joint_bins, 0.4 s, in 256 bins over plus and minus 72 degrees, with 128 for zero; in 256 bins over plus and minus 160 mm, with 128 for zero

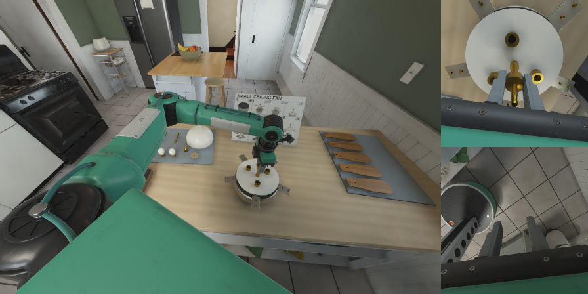R joints 92 122 -79 130 -83 100 10, 241 -564 301, 0 0 -100, -2 -100 0, 38. L joints 84 31 -92 105 83 -86 -162, 541 85 170, 0 0 -100, -83 -55 0, 26. Torso joints 744. Base. Head 30 45. Camera 124 39 677, 61 35 -71, 50 -87 0

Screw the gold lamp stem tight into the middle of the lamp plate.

128 128 128 128 128 128 128 88 128 128 128 128 128 128 128 94 128 128 128 128 128 128
